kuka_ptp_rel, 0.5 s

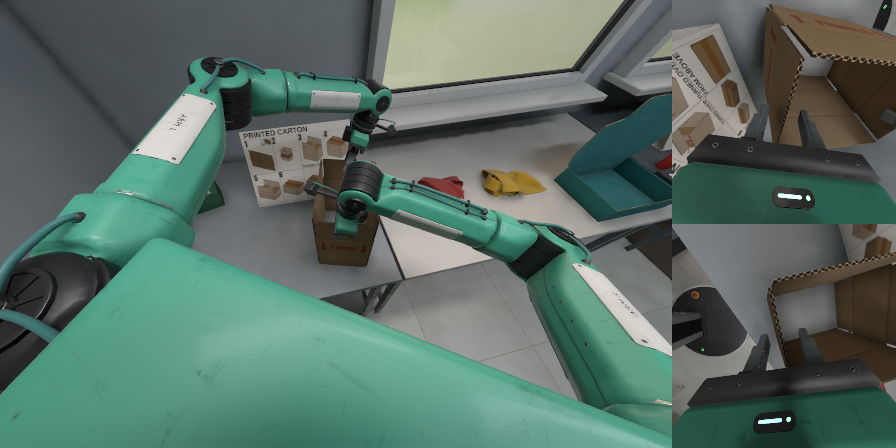R joints 65 6 -80 109 58 -92 -9, 434 135 1060, 13 23 -96, 95 24 19, 44. L joints 91 22 -107 66 101 -98 -32, 663 194 1064, -31 22 -92, -93 -29 25, 44. Torso joints 788. Base. Camera 123 27 1566, 52 20 -83, 36 -93 0

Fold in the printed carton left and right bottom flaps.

R: PTP_REL {A1 11.15, A2 -8.12, A3 -11.04, A4 -3.59, A5 0.81, A6 -10.66, A7 8.57}
L: PTP_REL {A1 -0.45, A2 1.20, A3 1.77, A4 -1.09, A5 3.99, A6 1.27, A7 -2.54}
SET_torso({t1 -3.3})
